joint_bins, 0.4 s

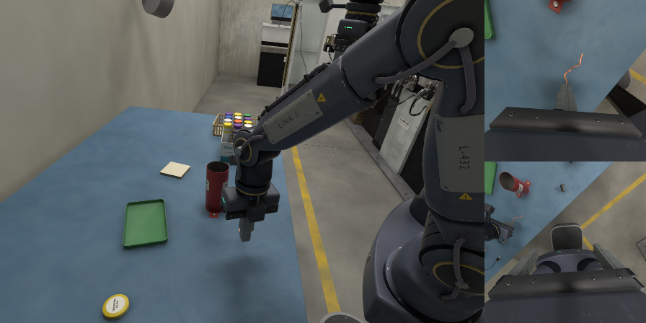R joints -50 24 -8 70 -12 100 42, 377 -2 382, 0 0 -100, 0 -100 0, 110. L joints 6 21 -6 113 -26 44 -24, 402 293 69, 0 0 -100, -53 -85 0, 0. Torso joints 524. Camera 162 660 504, 51 -70 -50, -77 -63 9

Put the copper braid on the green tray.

128 128 128 128 128 128 128 255 128 127 128 128 128 129 128 0 128
